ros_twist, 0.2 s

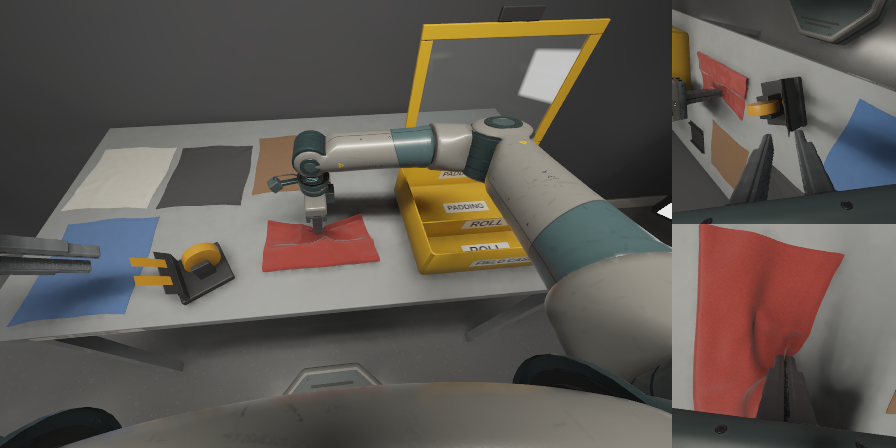R 538 3 863, 0 0 -100, 100 0 0, 2. L 394 428 1032, 29 -55 -79, -37 70 -62, 29. Base. Head -6 54. Camera 126 -4 1459, 58 -6 -81, -10 -100 0

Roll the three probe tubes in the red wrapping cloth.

right_twist: {linear: {x: 0.001, y: 0.000, z: 0.039}, angular: {x: 0.01, y: 0.12, z: 0.00}}
right_gripper: {position: 0.004}
left_twist: {linear: {x: 0.000, y: 0.000, z: 0.000}, angular: {x: 0.00, y: 0.00, z: 0.00}}
left_gripper: {position: 0.029}
cmd_vel: {linear: {x: 0.000, y: 0.000}, angular: {z: 0.00}}
head: {pan: 0.00, tilt: 0.00}
